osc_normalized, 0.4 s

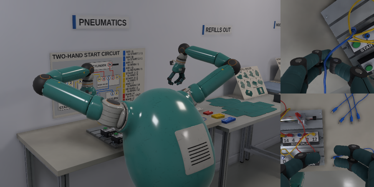R 346 -418 1103, 29 0 -96, 0 -100 0, 22, tips 0 -20 130, 12 19 131, -12 18 130. L 433 142 997, -1 0 -100, -59 -81 1, 0, tips 0 0 142, 12 1 144, -12 2 144. Base. Camera -955 918 1489, 75 -62 -24, -63 -78 2

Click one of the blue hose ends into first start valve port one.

[0.000, 0.000, 0.000, 0.000, 0.000, 0.000, 0.66, 0.000, 0.000, 0.000, 0.000, 0.000, 0.000, 0.000, 0.000, 0.000, 0.056, 0.128, 0.032, 0.011, 0.000, 0.403, 1.00, 0.000, 0.000, 0.000, 0.000, 0.000, 0.000, 0.000, 0.000, 0.000, 0.000, 0.000, 0.000]
